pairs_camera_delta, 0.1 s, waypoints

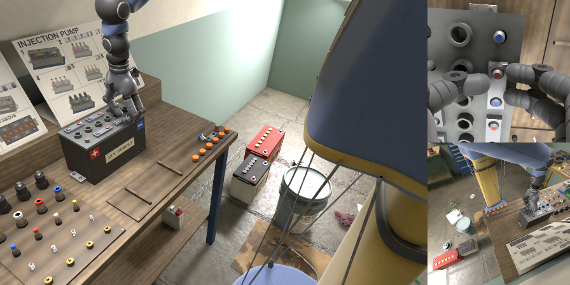R -305 -83 1012, -11 77 63, 84 40 -35, 15, tips 0 -21 159, 15 16 160, -15 16 160. Base. Camera 1565, 9 -79 -61

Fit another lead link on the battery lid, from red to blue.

position x=+0 y=+1 z=-1 rotation rx=-0.8 ry=+0.0 rz=+0.1 grip=-15 thumb thumb_x=+0 thumb_y=+3 thumb_z=-2 index index_x=+0 index_y=-2 index_z=-1 middle middle_x=+0 middle_y=-2 middle_z=-1 | base forward=+0 left=+0 turn_left=+0.0
